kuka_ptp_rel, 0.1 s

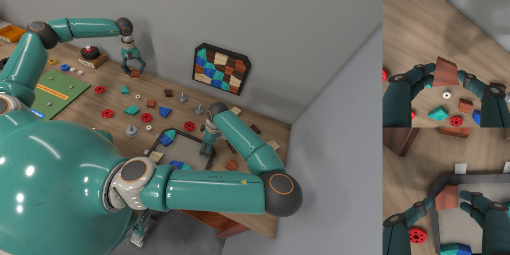R joints 100 102 -85 129 98 -75 -133, 371 -337 922, 1 1 -100, -100 -3 -1, 48, tips 0 -33 145, 12 32 147, -12 32 147. L joints 116 54 -91 73 -73 83 -17, 599 181 967, 2 -1 -100, 51 -86 2, 38, tips 0 28 145, 12 -26 147, -12 -29 147. Torso joints 435. Base. Camera -35 -387 1610, 55 18 -81, 41 -91 7

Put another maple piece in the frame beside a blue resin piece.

R: PTP_REL {A1 0.92, A2 0.16, A3 1.07, A4 -1.57, A5 1.58, A6 -1.04, A7 0.10}
R: GRIP(56.4)
L: PTP_REL {A1 0.69, A2 -0.29, A3 0.37, A4 3.87, A5 0.14, A6 -0.07, A7 2.97}
L: GRIP(22.9)
L: SET_thumb({thumb_x 0.0, thumb_y -1.6, thumb_z -1.6})
